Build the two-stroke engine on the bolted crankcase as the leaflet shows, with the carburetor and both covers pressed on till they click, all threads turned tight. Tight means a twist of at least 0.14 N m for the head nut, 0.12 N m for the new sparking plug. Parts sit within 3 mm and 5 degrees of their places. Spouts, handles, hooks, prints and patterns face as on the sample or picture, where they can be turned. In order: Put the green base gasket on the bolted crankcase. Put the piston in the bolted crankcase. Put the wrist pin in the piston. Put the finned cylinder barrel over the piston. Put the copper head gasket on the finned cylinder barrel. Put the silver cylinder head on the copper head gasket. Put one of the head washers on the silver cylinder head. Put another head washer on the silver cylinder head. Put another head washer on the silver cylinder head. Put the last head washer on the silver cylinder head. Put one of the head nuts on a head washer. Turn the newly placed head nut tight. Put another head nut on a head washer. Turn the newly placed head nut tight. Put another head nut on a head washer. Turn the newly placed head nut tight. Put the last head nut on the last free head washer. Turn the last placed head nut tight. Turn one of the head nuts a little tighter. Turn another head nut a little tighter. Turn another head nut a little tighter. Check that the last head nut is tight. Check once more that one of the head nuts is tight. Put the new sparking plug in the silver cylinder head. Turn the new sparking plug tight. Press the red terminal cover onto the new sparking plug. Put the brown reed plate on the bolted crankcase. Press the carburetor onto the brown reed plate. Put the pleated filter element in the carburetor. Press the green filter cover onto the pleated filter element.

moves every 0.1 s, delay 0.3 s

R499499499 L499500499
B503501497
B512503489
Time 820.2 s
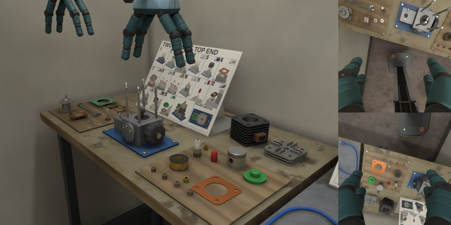C520 R494524400500600500417500556112t519434631i519566631m481566631r481434631e493440329 L431517466500600500583500444111t519566631i519434631m481434631r481566631e354469468

B523506478
B533509468
B541510460
B546511456
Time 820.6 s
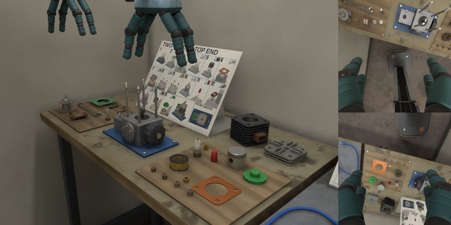C520 R496523400500600500418500558112t519434631i519566631m481566631r481434631e494440329 L434516467500600501582500442111t519566631i519434631m481434631r481566631e357469470

B547511454
B545511456
R497499496 L497497496 B540510461
B532508468
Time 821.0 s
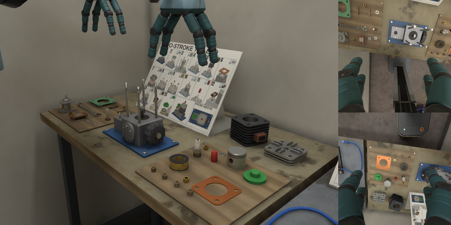C520 R508524405500600500426500567112t519434631i519566631m481566631r481434631e497440334 L455517480500600500574500433111t519566631i519434631m481434631r481566631e377469489

B523506477
B512503488
hold
hold
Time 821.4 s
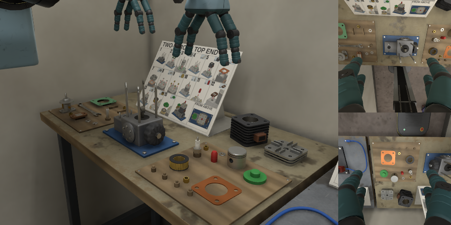C520 R519524406500600500434500575112t519434631i519566631m481566631r481434631e500440337 L475517487500600500566500425111t519566631i519434631m481434631r481566631e399468506

hold
hold
hold
hold
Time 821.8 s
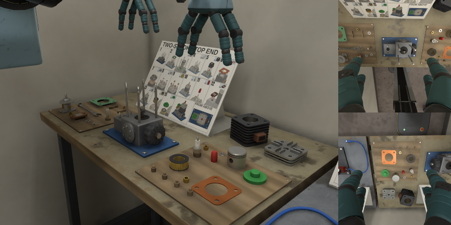C520 R520524405500600500435500576112t519434631i519566631m481566631r481434631e500440337 L476516486500600500565500424111t519566631i519434631m481434631r481566631e403468508

hold
hold
L497500499t500499500i500501500m500501500r500499500
L495505505500501500500t500495502i500507503m500507503r500493503
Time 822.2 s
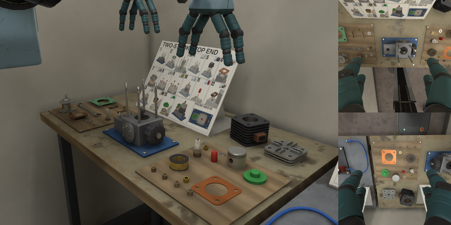C520 R520524406500600500435500576112t519434631i519566631m481566631r481434631e501440338 L477517487500600500565500424111t519566631i519434631m481434631r481566631e403469508

L491512512500503500500t500481505i500529506m500529506r500471506
L484522524500505500500t500494502i500510503m500510503r500490503
L477532535500508500500t500480503i500532502m500532502r500468502
L471541544500511500500t500508496i500487495m500487495r500513495
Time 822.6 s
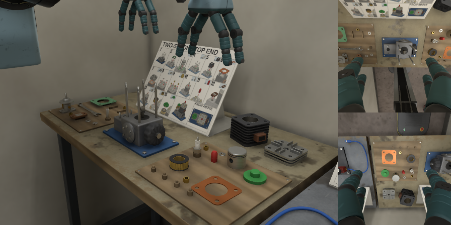C520 R520524406500600500435500576112t519434631i519566631m481566631r481434631e500440337 L476518488500600500565500424109t519563632i519438632m481438632r481562632e403469509

L467547549500513500500t500495500i500509500m500509500r500491500
L465549552500516500500t500513496i500480495m500480495r500520495
L465550553500517500500i500486496m500486496r500514496
L465551553501518500500
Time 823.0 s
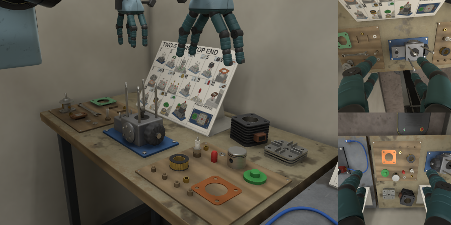C520 R520524406500600500435500576112t519434631i519566631m481566631r481434631e500440338 L469529500500600500557500418082t519553634i519454635m481454635r481546635e395474513

L466551552501519500500e473518503
L465550552501520500500e476515501
L465550552501520499500
L465550553501519499500
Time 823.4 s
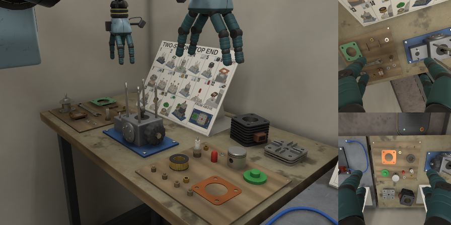C520 R520524406500600500435500576112t519434631i519566631m481566631r481434631e500440338 L457547518500600499539499408105t519561631i519440632m481440632r481560632e382483516

L466551553501518500500
L466550553501517500500
L466550552501516500500
L468547549501514499500
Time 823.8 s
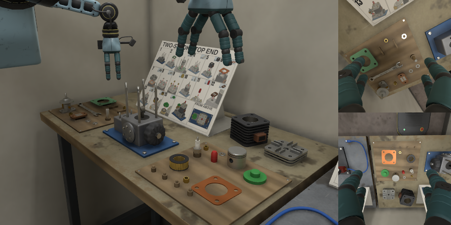C520 R520524406500600500435500576112t519434631i519566631m481566631r481434631e500440338 L445564536500600499516499401107t519562631i519438631m481438631r481562631e374488516

L471542544501511499500
L478533534501508500500
L485523524501505500500
L492512513
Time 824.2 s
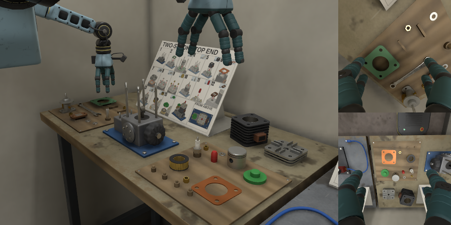C520 R520524406500600500435500576112t519434631i519566631m481566631r481434631e501440338 L434582554500600499498499400107t519562631i519438631m481438631r481562631e374495515

hold
hold
hold
hold
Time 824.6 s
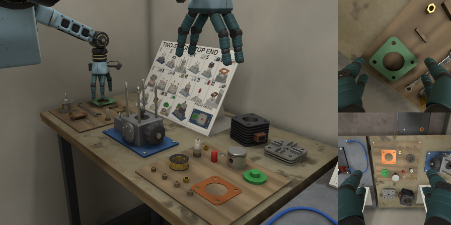C520 R520524406500600500435500576112t519434631i519566631m481566631r481434631e500440338 L428589562500600499492499400107t519562631i519438631m481438631r481562631e378501515

hold
hold
L500498498
L500498497
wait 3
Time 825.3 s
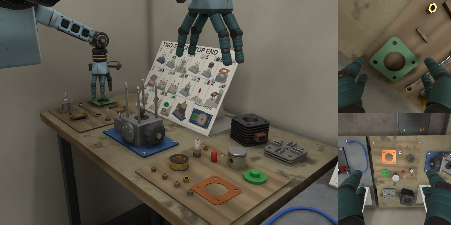C520 R520524406500600500435500576112t519434631i519566631m481566631r481434631e500440338 L428589562500600500492500400107t519562631i519438631m481438631r481562631e378501515

hold
L499500499
L500502500
L500504500
L500505500
L499506500
L499506499
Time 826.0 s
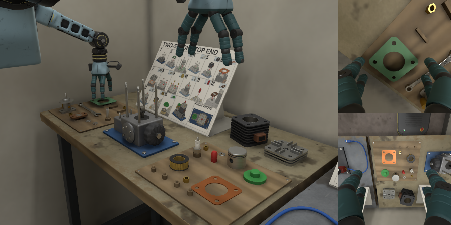C520 R520524406500600500435500576112t519434631i519566631m481566631r481434631e500440338 L428590562500600500492500400107t519562631i519438631m481438631r481562631e378501515

L500506499
L500506499
L499506499
L499506499
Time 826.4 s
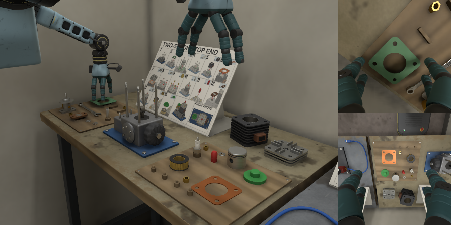C520 R520524406500600500435500576112t519434631i519566631m481566631r481434631e500440338 L428592562500600500492500400107t519562631i519438631m481438631r481562631e380502514

L500506499
L500506499
L500506498
L499506498
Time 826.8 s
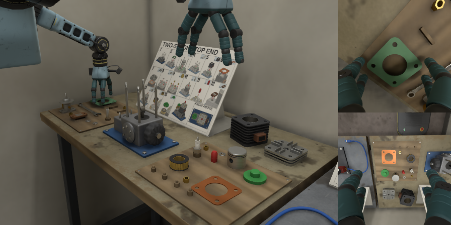C520 R520524406500600500435500576112t519434631i519566631m481566631r481434631e500440338 L428594563500600499492499400107t519562631i519438631m481438631r481562631e381503514

L499505499
L499504499
L500503499
L500503499
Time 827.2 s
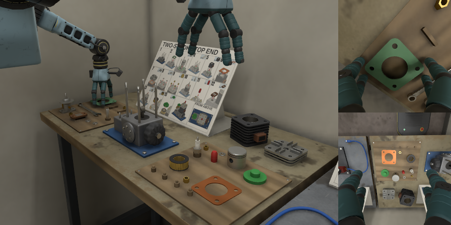C520 R520524406500600500435500576112t519434631i519566631m481566631r481434631e500440338 L428597562500600499492499400107t519562631i519438631m481438631r481562631e382505513

L499503499
L499503499
L499503498
L499503498
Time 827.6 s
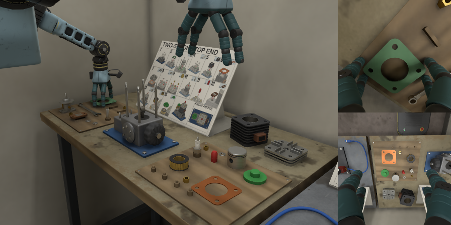C520 R520524406500600500435500576112t519434631i519566631m481566631r481434631e500440338 L428598563500600500492500400107t519562631i519438631m481438631r481562631e383506513

L499499499
hold
hold
hold
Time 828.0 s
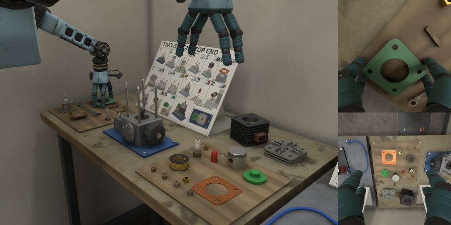C520 R520524406500600500435500576112t519434631i519566631m481566631r481434631e501440338 L428599562500600500492500400108t519562631i519438631m481438631r481562631e384507513

hold
hold
Lt500495500i500506500m500506500r500495500
hold
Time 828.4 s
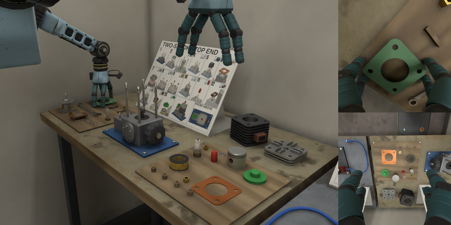C520 R520524406500600500435500576112t519434631i519566631m481566631r481434631e501440338 L428599563500600500492500400108t519562631i519438631m481438631r481562631e383506513

Lt500495500r500495500
Lt500495500i500505500m500506500r500495500
Lt500495500i500506500m500506500r500495500
Lt500495500i500506500m500506500r500495500
Lt500498501i500503501m500503501r500497501
Lt500495501i500508502m500508502r500492502
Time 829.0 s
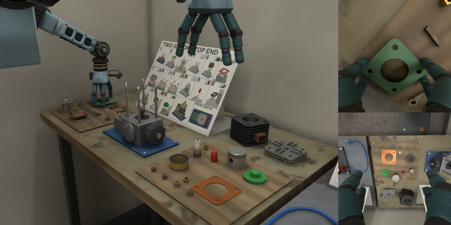C520 R520524406500600500435500576112t519434631i519566631m481566631r481434631e500440338 L428599563500600500492500400093t519555631i519445631m481445631r481555631e383506513

Lt500493501i500512502m500512502r500488502
hold
Lr500490501
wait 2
L499497498
L500494498
L501488496
L503482492
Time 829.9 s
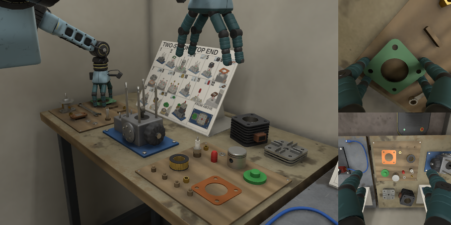C520 R520524406500600500435500576112t519434631i519566631m481566631r481434631e501440338 L428599563500600500492500400088t519552631i519447631m481447631r481553632e383506513

L509476479
L514472465
L521468452
L525465445
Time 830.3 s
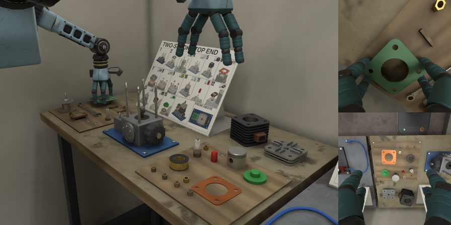C520 R520524406500600500435500576112t519434631i519566631m481566631r481434631e500440338 L429595561500600500492500400088t519552631i519448631m481448631r481553632e381504514

L526463441
L527462441
L527461441
L527460441
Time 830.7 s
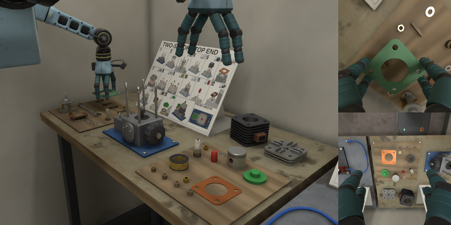C520 R520524406500600500435500576112t519434631i519566631m481566631r481434631e500440338 L437584546500600500492500400088t519552631i519448631m481448631r481553632e374497515

L527460441e514485502
Re501500501 L526460441e518486501
L526461441e523486501
Re501498502 L527461440500499500500
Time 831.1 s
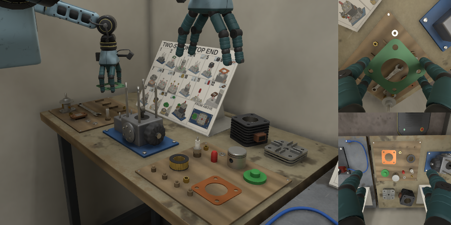C520 R520524406500600500435500576112t519434631i519566631m481566631r481434631e501440338 L446571526500600501492501400088t519552631i519448631m481448631r481553632e373493516

L527463440
L528465438
L528471437
L529477437
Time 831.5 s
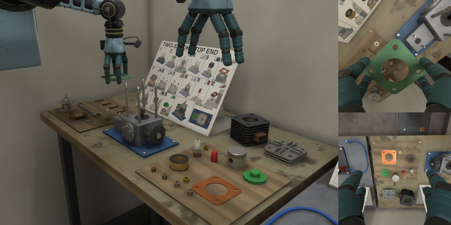C520 R520524406500600500435500576112t519434631i519566631m481566631r481434631e500440338 L456558506500600501493501400088t519552631i519448631m481448631r481553632e380488516

L526488441
L523499447
L517506460
L511508473
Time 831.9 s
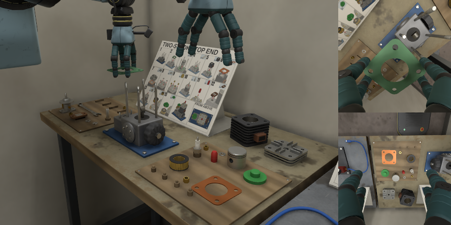C520 R520524406500600500435500576112t519434631i519566631m481566631r481434631e500440338 L466548485500600501493501400088t519552631i519448631m481448631r481553632e394484514

L505506486
hold
hold
hold
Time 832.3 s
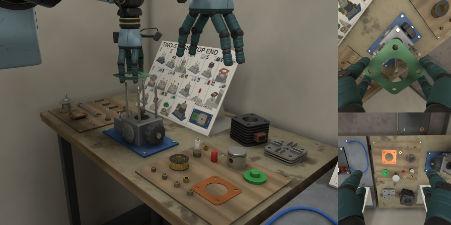C520 R520524406500600500435500576112t519434631i519566631m481566631r481434631e500440338 L473550472500600501493501400088t519552631i519448631m481448631r481553632e406484510

hold
hold
hold
L498500500
L498500501
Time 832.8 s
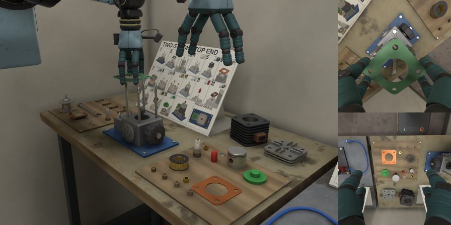C520 R520524406500600500435500576112t519434631i519566631m481566631r481434631e500440338 L473550471500600500493500400088t519552631i519448631m481448631r481553632e407485509

hold
L498500501t499494501i501509501m501509501r501491501
hold
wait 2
L501500499
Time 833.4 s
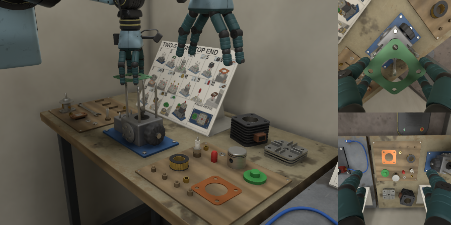C520 R520524406500600500435500576112t519434631i519566631m481566631r481434631e500440338 L473551472500600500493500400088t519552631i519448631m481448631r481553632e407485509

L504500499
L508500498
L511501498499500499500
L512503498
L512504499
